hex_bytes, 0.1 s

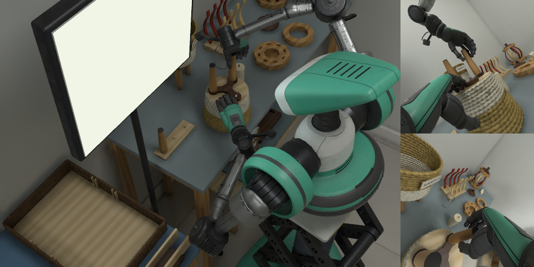R 60 1264 1332, 1 100 -1, 30 0 96, 36, tips 15 21 124, 21 72 125, 4 72 125, -12 73 122, -28 75 109. L 54 1391 1205, -17 65 74, 24 76 -61, 78, tips 15 0 124, 21 -93 125, 4 -93 125, -12 -94 121, -28 -95 107. Base. Camera 1506, -3 78 62, 100 4 0

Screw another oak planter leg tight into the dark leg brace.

8017FC7FF8027FF5619F780080080080080080080080080080080080080080080080080080080080080058E800800800800800800800800800800800800800800800800800800
